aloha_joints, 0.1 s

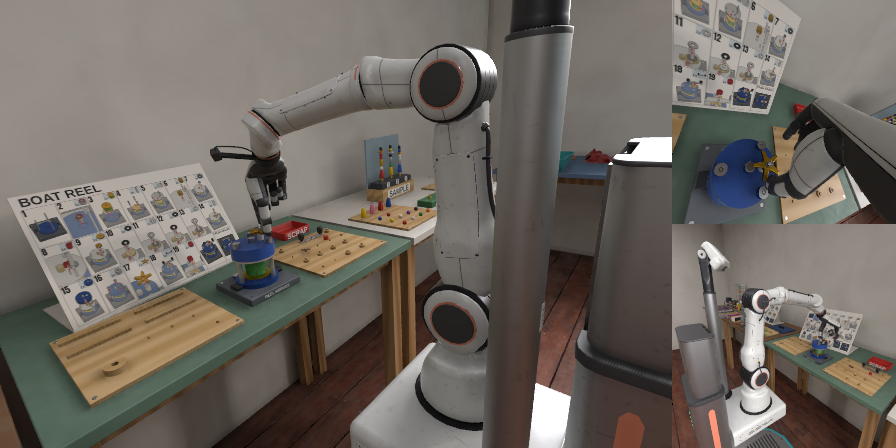R joints -5 -2 103 -42 58 30, 625 -12 150, 0 0 -100, 87 -49 0, 52, tips 20 15 177, 21 116 178, 9 62 105, -14 57 94, -30 55 84. Torso joints 365. Base. Camera -160 533 426, 66 -69 -30, -74 -67 -8
[-0.079, -0.031, 1.792, -0.725, 1.020, 0.517, 0.38, 0.020, 0.015, 0.177, 0.021, 0.116, 0.178, 0.009, 0.062, 0.105, -0.014, 0.057, 0.094, -0.030, 0.055, 0.084, 0.365, 0.000, 0.000, 0.000]

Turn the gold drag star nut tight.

[-0.092, -0.026, 1.786, -0.734, 1.029, 0.529, 0.39, 0.023, 0.015, 0.177, 0.021, 0.115, 0.177, 0.009, 0.062, 0.105, -0.014, 0.057, 0.093, -0.030, 0.056, 0.083, 0.365, 0.000, 0.000, 0.000]
